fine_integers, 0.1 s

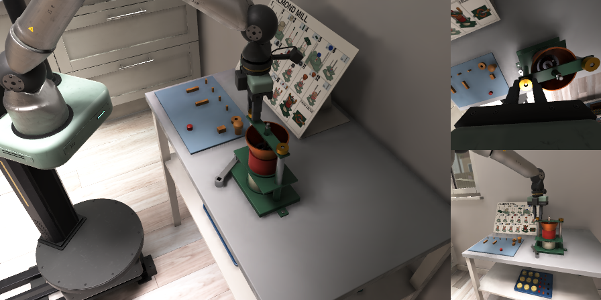R 620 112 208, 0 0 -100, 55 -84 0, 25. Camera 821 -591 806, -26 66 -71, 93 36 -1
61967,11214,20819,-30089,-9008,14,2524

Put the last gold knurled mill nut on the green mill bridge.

61967,11216,20818,-30081,-9033,9,4024
